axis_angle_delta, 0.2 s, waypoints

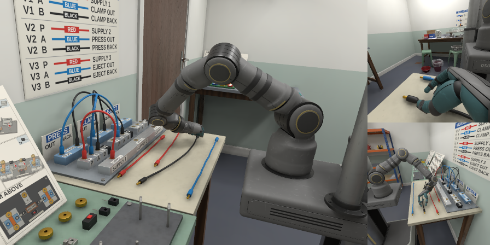R 388 -190 29, 0 -77 -64, -100 -3 4, 10, tips 13 23 104, 13 55 105, 6 36 62. Base. Camera 173 791 402, 25 -92 -31, -96 -29 7

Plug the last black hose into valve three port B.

position: 0.0 0.0 -0.2; rotation: 0.66 -0.57 0.50 0.3; thumb: 0.0 -0.1 0.1; index: 0.0 0.0 0.0; middle: 0.0 0.0 0.0
base: 0.0 0.0 0.0
